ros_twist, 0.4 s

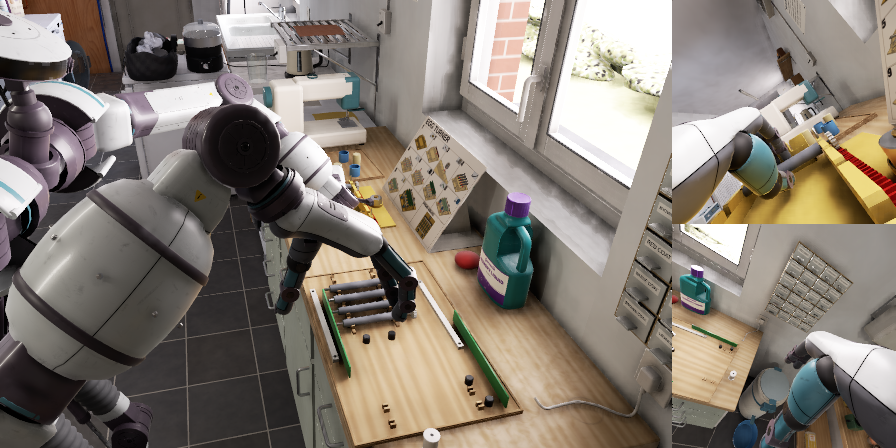R 621 -424 479, 0 0 -100, 100 0 0, 119, tips 21 -14 152, 30 130 154, 6 130 155. L 651 719 42, -12 70 -71, 14 -69 -71, 18, tips 22 -38 153, 30 -76 155, 6 -76 154. Base. Camera 587 -962 922, 4 85 -52, 100 -4 1

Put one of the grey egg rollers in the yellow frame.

right_twist: {linear: {x: 0.000, y: 0.000, z: 0.000}, angular: {x: 0.00, y: 0.00, z: 0.00}}
right_gripper: {position: 0.119}
right_thumb: {thumb_x: 0.000, thumb_y: 0.000, thumb_z: 0.000}
right_index: {index_x: 0.000, index_y: 0.000, index_z: 0.000}
right_middle: {middle_x: 0.000, middle_y: 0.000, middle_z: 0.000}
left_twist: {linear: {x: 0.000, y: 0.000, z: 0.000}, angular: {x: 0.00, y: 0.00, z: 0.00}}
left_gripper: {position: 0.026}
left_thumb: {thumb_x: 0.000, thumb_y: 0.012, thumb_z: 0.001}
left_index: {index_x: 0.000, index_y: -0.011, index_z: 0.001}
left_middle: {middle_x: 0.000, middle_y: -0.011, middle_z: 0.001}
cmd_vel: {linear: {x: 0.000, y: 0.000}, angular: {z: 0.000}}
